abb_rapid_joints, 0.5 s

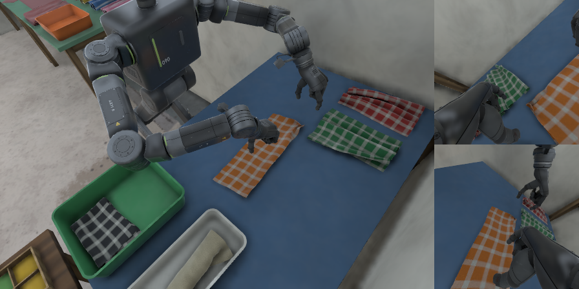R joints 73 29 -74 88 88 -62 -28, 492 -21 70, -1 -2 -100, 16 99 -2, 48, tips 15 4 124, 15 90 126, 6 44 74, -10 40 66, -22 39 59. L joints 60 49 -55 107 49 -76 40, 530 221 100, -2 1 -100, -99 15 2, 47, tips 15 -4 124, 15 -90 125, 6 -44 74, -10 -40 66, -22 -39 60. Torso joints 270. Base. Camera 778 -454 740, -48 39 -79, 74 66 -12
T_ROB_R: MoveAbsJ [73.0,28.8,-74.4,88.4,87.9,-62.5,-27.8], vmax, fine, tool0;
T_ROB_R: g_MoveTo 47.8;
T_ROB_R: Set_thumb [14.9,4.0,124.4];
T_ROB_R: Set_index [14.7,89.5,125.6];
T_ROB_R: Set_middle [6.4,44.0,74.0];
T_ROB_R: Set_ring [-9.9,39.8,66.0];
T_ROB_R: Set_little [-21.6,38.6,59.2];
T_ROB_L: MoveAbsJ [59.7,49.1,-54.7,106.9,48.6,-76.0,39.9], vmax, fine, tool0;
T_ROB_L: g_MoveTo 47.2;
T_ROB_L: Set_thumb [15.3,-4.3,124.1];
T_ROB_L: Set_index [15.2,-89.5,125.4];
T_ROB_L: Set_middle [6.3,-43.6,74.1];
T_ROB_L: Set_ring [-9.9,-40.0,65.6];
T_ROB_L: Set_little [-21.6,-39.0,59.8];
Set_torso [270.4];
Set_base [0.0,0.0,0.0];

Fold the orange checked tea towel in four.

T_ROB_R: MoveAbsJ [71.9,25.5,-73.5,84.1,92.7,-64.9,-39.4], vmax, fine, tool0;
T_ROB_R: g_MoveTo 47.9;
T_ROB_R: Set_thumb [15.1,3.8,124.3];
T_ROB_R: Set_index [14.6,89.5,125.6];
T_ROB_R: Set_middle [6.4,44.0,74.2];
T_ROB_R: Set_ring [-10.0,40.1,65.5];
T_ROB_R: Set_little [-21.3,38.6,59.3];
T_ROB_L: MoveAbsJ [58.9,50.5,-54.1,107.5,49.3,-74.1,38.7], vmax, fine, tool0;
T_ROB_L: g_MoveTo 47.3;
T_ROB_L: Set_thumb [15.3,-4.4,124.1];
T_ROB_L: Set_index [15.1,-89.3,125.4];
T_ROB_L: Set_middle [6.3,-44.0,73.4];
T_ROB_L: Set_ring [-9.9,-39.9,65.7];
T_ROB_L: Set_little [-21.3,-39.0,59.9];
Set_base [0.0,-0.1,0.0];
